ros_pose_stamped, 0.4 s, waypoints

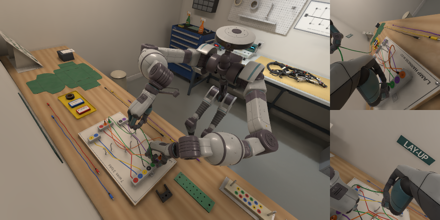R 927 -3 256, 14 0 -99, 99 1 14, 0, tips 24 50 134, 28 64 135, 9 55 78. L 925 105 78, 38 -5 -92, -1 100 -6, 0, tips 24 -47 134, 28 -67 136, 8 -54 88. Base. Camera 1207 352 777, -59 -45 -67, -68 72 11
right_pose: {position: {x: 0.9273, y: -0.0025, z: 0.2555}, orientation: {x: 0.703, y: 0.708, z: 0.048, w: 0.050}}
right_gripper: {position: 0.0000}
right_thumb: {thumb_x: 0.0235, thumb_y: 0.0499, thumb_z: 0.1338}
right_index: {index_x: 0.0279, index_y: 0.0645, index_z: 0.1354}
right_middle: {middle_x: 0.0087, middle_y: 0.0555, middle_z: 0.0783}
left_pose: {position: {x: 0.9253, y: 0.1049, z: 0.0781}, orientation: {x: -0.009, y: 0.981, z: -0.028, w: 0.192}}
left_gripper: {position: 0.0000}
left_thumb: {thumb_x: 0.0243, thumb_y: -0.0466, thumb_z: 0.1339}
left_index: {index_x: 0.0276, index_y: -0.0666, index_z: 0.1362}
left_middle: {middle_x: 0.0085, middle_y: -0.0541, middle_z: 0.0878}
base: {forward: 0.0000, left: 0.0000, turn_left: 0.000}

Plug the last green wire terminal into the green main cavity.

right_pose: {position: {x: 0.9275, y: -0.0024, z: 0.2554}, orientation: {x: 0.703, y: 0.708, z: 0.048, w: 0.050}}
right_gripper: {position: 0.0005}
right_thumb: {thumb_x: 0.0285, thumb_y: 0.0728, thumb_z: 0.1188}
right_index: {index_x: 0.0326, index_y: 0.0447, index_z: 0.1212}
right_middle: {middle_x: 0.0087, middle_y: 0.0555, middle_z: 0.0782}
left_pose: {position: {x: 0.9257, y: 0.1060, z: 0.0701}, orientation: {x: -0.009, y: 0.981, z: -0.028, w: 0.192}}
left_gripper: {position: 0.0003}
left_thumb: {thumb_x: 0.0283, thumb_y: -0.0696, thumb_z: 0.1199}
left_index: {index_x: 0.0324, index_y: -0.0451, index_z: 0.1209}
left_middle: {middle_x: 0.0085, middle_y: -0.0541, middle_z: 0.0825}
base: {forward: -0.0001, left: 0.0000, turn_left: 0.000}
